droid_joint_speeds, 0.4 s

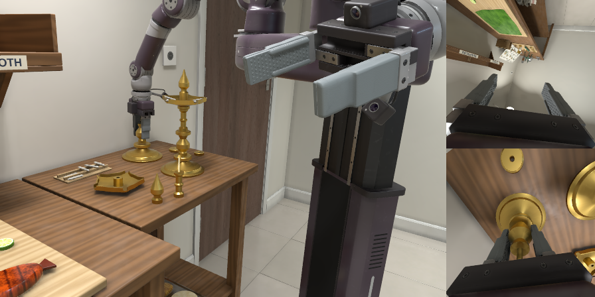R joints 53 60 53 34 1 32 -78, 334 -546 87, 1 -1 -100, -41 91 -1, 44. L joints 84 19 47 121 -74 -74 1, 295 428 376, 94 13 -31, -18 98 -13, 94. Torso joints 911. Base. Camera 447 713 403, -31 -91 -28, -95 30 5

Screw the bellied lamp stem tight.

[0.00, -0.03, 0.03, 0.00, -0.02, -0.01, 1.85, 0.57, 0.00, -0.01, -0.01, 0.01, 0.00, 0.00, 0.01, 0.00, -0.003, 0.000, 0.000, 0.000]
